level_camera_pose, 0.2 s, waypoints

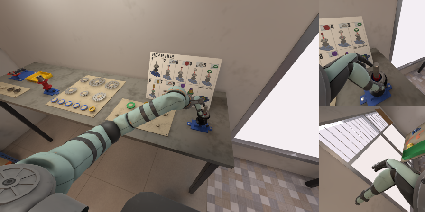R 359 -40 130, 4 -9 100, 100 4 -4, 81, tips 13 -10 103, 18 89 104, 3 90 105. L 202 421 388, 61 76 -21, -32 0 -95, 38, tips 12 -4 105, 13 -74 105, 5 -36 61. Base. Head 18 41. Camera 548, -2 70 71, 100 2 0
R590490283504491600600504496081t500500500i500500500m500500500 L550605347561576479468500405038t500500500i500500500m500500500 B500500500 E500500

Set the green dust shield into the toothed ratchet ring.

R590490282504491600600504496081 L547602348561576480469500405051t500508500i500492500m500500499
